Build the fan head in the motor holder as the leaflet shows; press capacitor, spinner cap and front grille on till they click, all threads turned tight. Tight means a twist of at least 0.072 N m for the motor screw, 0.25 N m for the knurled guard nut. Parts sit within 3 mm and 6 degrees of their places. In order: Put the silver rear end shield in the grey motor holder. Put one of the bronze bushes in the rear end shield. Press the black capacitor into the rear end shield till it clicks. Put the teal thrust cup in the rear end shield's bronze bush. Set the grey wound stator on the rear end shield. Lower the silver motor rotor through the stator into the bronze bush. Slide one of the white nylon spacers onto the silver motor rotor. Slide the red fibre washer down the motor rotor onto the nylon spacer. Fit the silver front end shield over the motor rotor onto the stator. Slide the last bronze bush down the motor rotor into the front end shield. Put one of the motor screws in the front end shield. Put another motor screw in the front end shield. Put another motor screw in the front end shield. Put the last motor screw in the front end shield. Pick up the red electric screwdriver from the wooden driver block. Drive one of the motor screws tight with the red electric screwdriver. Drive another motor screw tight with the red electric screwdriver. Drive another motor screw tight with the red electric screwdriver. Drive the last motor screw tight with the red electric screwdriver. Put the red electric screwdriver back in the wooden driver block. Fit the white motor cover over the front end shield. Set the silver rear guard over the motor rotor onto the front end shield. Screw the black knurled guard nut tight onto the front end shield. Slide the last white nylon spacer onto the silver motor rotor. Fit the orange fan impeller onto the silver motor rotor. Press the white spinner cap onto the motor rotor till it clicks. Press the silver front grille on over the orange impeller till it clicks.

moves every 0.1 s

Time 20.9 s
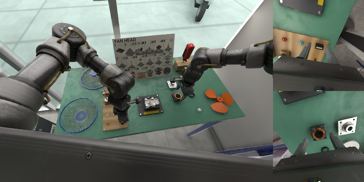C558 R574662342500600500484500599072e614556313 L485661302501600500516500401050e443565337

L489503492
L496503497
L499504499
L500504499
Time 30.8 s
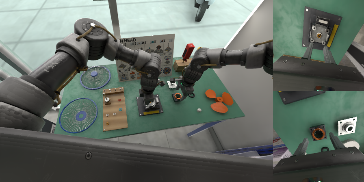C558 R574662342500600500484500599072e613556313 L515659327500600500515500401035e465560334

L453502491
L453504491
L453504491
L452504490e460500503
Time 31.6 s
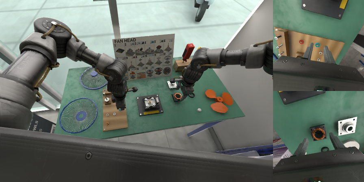C558 R574662342500600500484500599072e613556313 L480662320500600500515500401035e432561338

L484506497
L492509499
L498512499
L500512500
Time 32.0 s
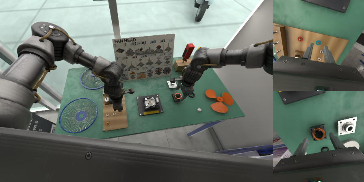C558 R574662342500600500484500599072e613556313 L477666320500600500515500401035e428563337

L500510500
hold
hold
hold
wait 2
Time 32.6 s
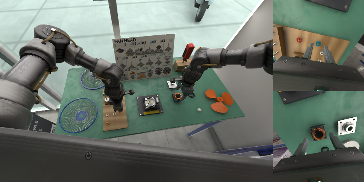C558 R574662342500600500484500599072e613556313 L477667320500600500515500401035e428566337

L500503500
L500506501
L499511501
L499514500
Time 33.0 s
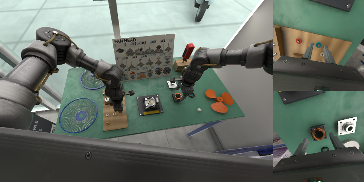C558 R574662342500600500484500599072e613556313 L477671320500600500515500401035e428567336

L500512500
L500507500
hold
hold
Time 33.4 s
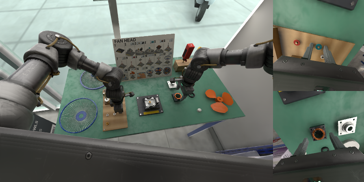C558 R574662342500600500484500599072e613556313 L477673320500600500515500401035e428570336

L500500500
L500500500500500500465
hold
hold
hold
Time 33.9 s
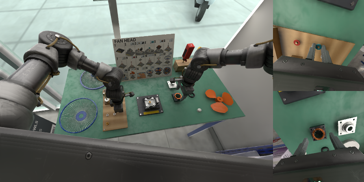C558 R574662342500600500484500599072e613556313 L477673320500600500515500401021e428570336

hold
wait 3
L500494500
L500487500
L500478500
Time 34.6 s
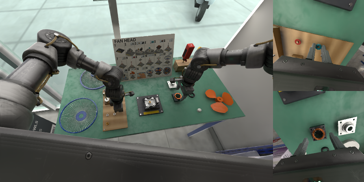C558 R574662342500600500484500599072e613556313 L477671320500600500515500401020e428569336

L501474500
L502478500e503480503
L505486501
L512493502
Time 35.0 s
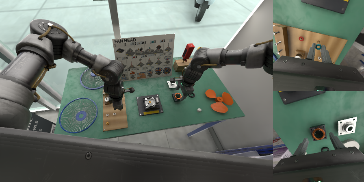C558 R574662342500600500484500599072e613556313 L478662320500600500515500401020e429561337

L520496504
L530496506
L538496508
L544497509
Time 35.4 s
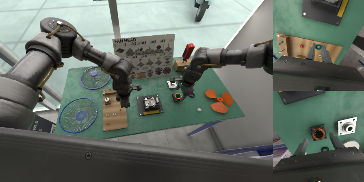C558 R574662342500600500484500599072e613556313 L489660323500600500515500401020e439560338

L547497509e543497498
Re498496501 L547497509
L548496510
L545496509
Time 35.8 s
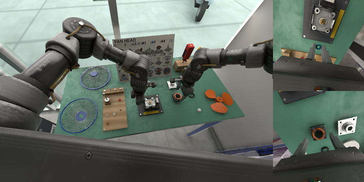C558 R574663342500600500484500599072e613556314 L509660327500600499515499401020e457560336

L540498507
L533498507
L524499505501500500500
L514501503
